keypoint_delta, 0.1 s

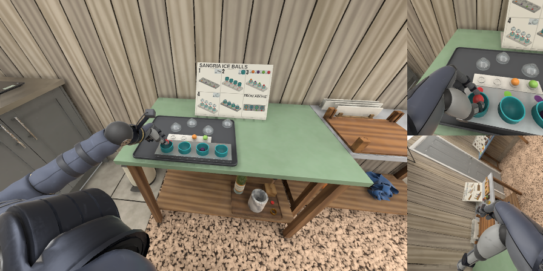R 502 20 23, 13 -7 99, 95 29 -10, 96, tips 15 -12 123, 21 106 124, 4 106 125, -13 107 122, -28 104 102. L -165 435 477, 53 82 20, 36 0 -93, 7, tips 15 -30 124, 17 -59 126, 6 -45 62, -10 -42 56, -22 -42 51. Base. Head 34 41. Camera 516, 0 65 76, 100 0 0

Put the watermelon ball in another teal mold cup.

R500501500500499500500499500t500500500i500500500r500500500 L498508503499499505503499493t501488497i501511496m500500500r500500500l501501500 B500500500
